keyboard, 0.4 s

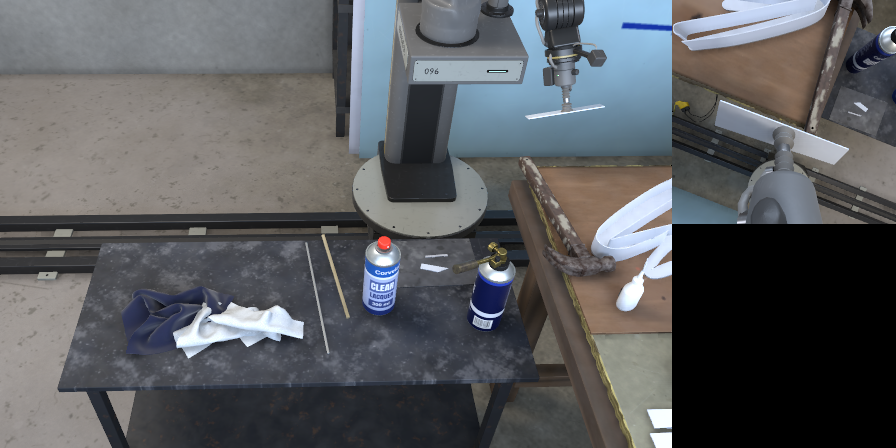R 479 746 1106, 18 88 -43, -80 -12 -58, 0. Base. Camera 1630, 1 70 72, 100 -2 0

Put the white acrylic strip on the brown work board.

B 0 12 0.0
